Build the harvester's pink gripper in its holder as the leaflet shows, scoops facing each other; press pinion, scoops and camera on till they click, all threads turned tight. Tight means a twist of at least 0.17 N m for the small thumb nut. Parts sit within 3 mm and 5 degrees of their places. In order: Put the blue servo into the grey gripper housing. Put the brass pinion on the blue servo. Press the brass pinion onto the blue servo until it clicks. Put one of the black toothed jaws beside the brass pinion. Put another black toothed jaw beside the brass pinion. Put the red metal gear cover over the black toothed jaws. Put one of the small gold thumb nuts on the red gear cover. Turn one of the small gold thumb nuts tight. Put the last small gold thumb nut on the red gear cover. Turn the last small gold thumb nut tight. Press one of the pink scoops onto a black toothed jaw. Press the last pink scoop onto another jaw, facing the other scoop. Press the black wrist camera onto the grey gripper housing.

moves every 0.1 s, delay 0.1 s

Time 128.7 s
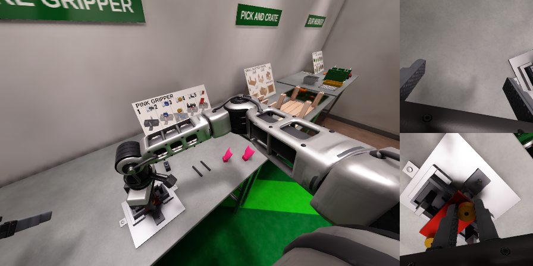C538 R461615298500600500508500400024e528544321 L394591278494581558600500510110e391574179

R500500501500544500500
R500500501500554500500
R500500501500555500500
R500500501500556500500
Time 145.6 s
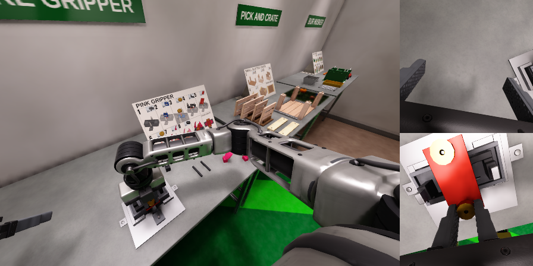C538 R461615298500600499588501547022e530561318 L394591278494581559600500510110e391574179

R501500501500555499500
R501500501500555499500
R501500501500543499500
R502500501500522499500
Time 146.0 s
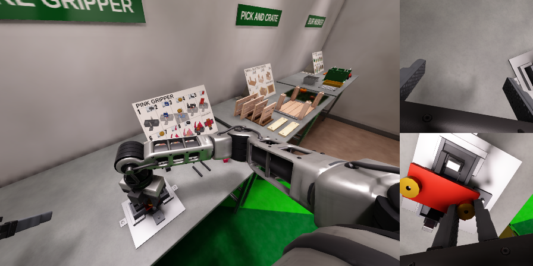C538 R461615298499600500596501471023e531565316 L394591278494581558600500510110e391574179

hold
hold
R502500500500515499500e500507497
R502500500500528499500
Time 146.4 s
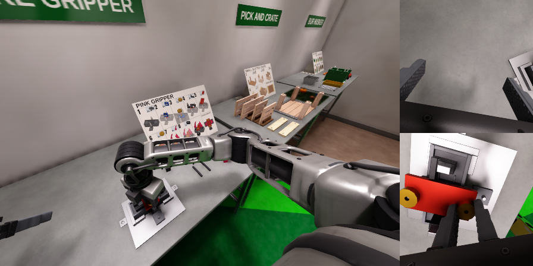C538 R461615298499600500591501459022e531567315 L394591278494581559600500510110e391574179

R502500500500522499500
hold
hold
hold
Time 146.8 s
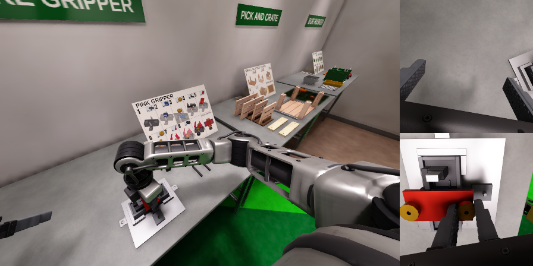C538 R461615298500600500578500438023e531569314 L394591278494581559600500510110e391574179

R501500500500516499500
R501500500500528499500
R501500500500522500500
hold
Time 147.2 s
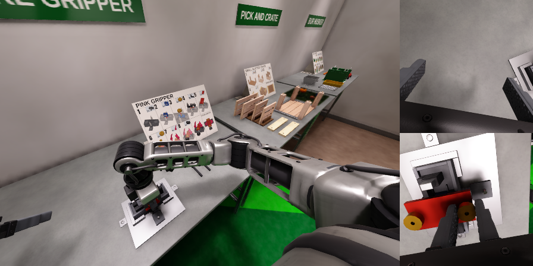C538 R461615298500600500561500421024e531570313 L394591278494581558600500510110e391574179

R500500500500502500500
hold
R500500500500500500510
R500500500500500500507
hold
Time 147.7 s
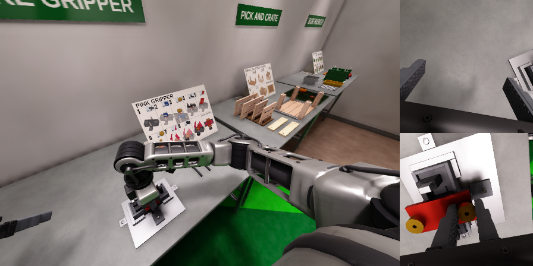C538 R461615298500600500559500419032e531571313 L394591278494581558600500510110e391574179

hold
hold
hold
R501486501
R503473506500501499500
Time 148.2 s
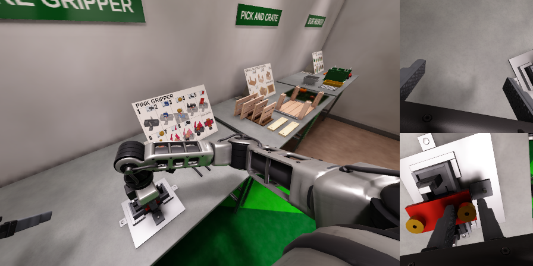C538 R461614298500600500559500419031e531571313 L394591278494581558600500510110e391574179

R510472522501504497500
R518480537502507495500e514478514
R523489546502508495500e519476515
R525496548502508494527e519480512
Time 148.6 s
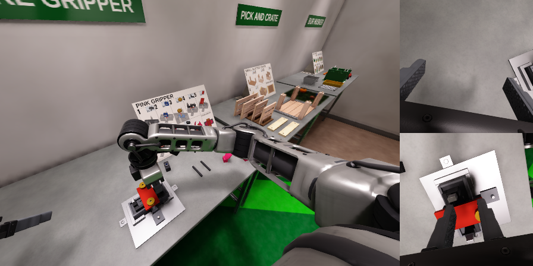C538 R466604309505600502553499415031e533564317 L394591278494581559600500510110e391574179

R526500548502508494500e518488508
R528501547502509494500
R531502544503509494500
R535501541503509494500
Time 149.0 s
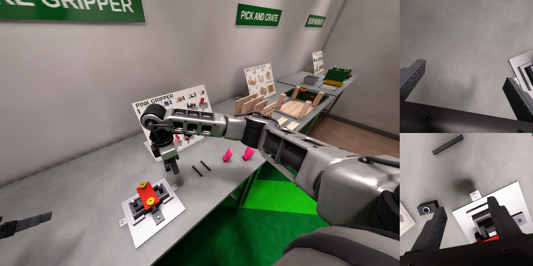C538 R478604329514599503541497409058e541558321 L394591278494581558600500510110e391574179

R539501537503508493500
R542502534502509493500
R545502529502509494500
R548502525503509494500
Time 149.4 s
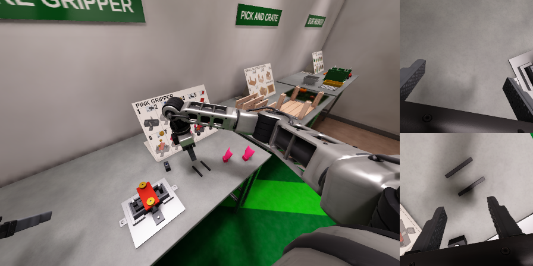C538 R495605345523597504529497404058e550555322 L394591278494581559600500510110e391574179

R550502521503508494500
R550504519502508494500
R548509518502508494500
R544514516502507494500
